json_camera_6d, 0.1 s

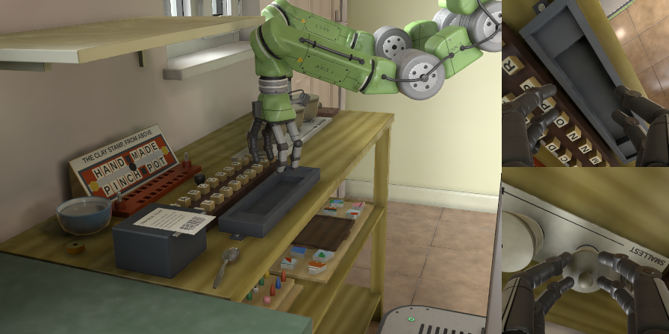R 83 -158 1612, 3 95 31, 3 31 -95, 31, tips 19 -24 147, 18 24 147, -18 23 146, -18 -24 147. L 51 -13 1246, 3 95 31, 52 25 -82, 73, tips 19 45 146, 18 -44 146, -18 -44 146, -18 45 146. Base. Camera 453, -3 -95 -31
{"right": {"position": [0.083, -0.158, 1.612], "rotation": [0.999, -0.040, 0.014, 0.025, 0.312, -0.950], "gripper": 0.031, "thumb": [0.019, -0.024, 0.147], "index": [0.018, 0.024, 0.147], "middle": [-0.018, 0.023, 0.146], "ring": [-0.018, -0.024, 0.147]}, "left": {"position": [0.051, -0.013, 1.246], "rotation": [0.856, -0.188, 0.482, 0.517, 0.250, -0.819], "gripper": 0.073, "thumb": [0.019, 0.045, 0.146], "index": [0.018, -0.044, 0.146], "middle": [-0.018, -0.044, 0.146], "ring": [-0.018, 0.045, 0.146]}, "base": [0.000, 0.000, 0.000]}

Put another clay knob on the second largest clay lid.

{"right": {"position": [0.084, -0.175, 1.609], "rotation": [0.999, -0.036, 0.009, 0.020, 0.313, -0.950], "gripper": 0.031, "thumb": [0.019, -0.024, 0.147], "index": [0.018, 0.024, 0.147], "middle": [-0.018, 0.023, 0.146], "ring": [-0.018, -0.023, 0.147]}, "left": {"position": [0.051, -0.013, 1.246], "rotation": [0.856, -0.187, 0.483, 0.517, 0.249, -0.819], "gripper": 0.074, "thumb": [0.019, 0.044, 0.146], "index": [0.018, -0.045, 0.147], "middle": [-0.018, -0.045, 0.146], "ring": [-0.018, 0.045, 0.146]}, "base": [0.000, 0.000, 0.000]}
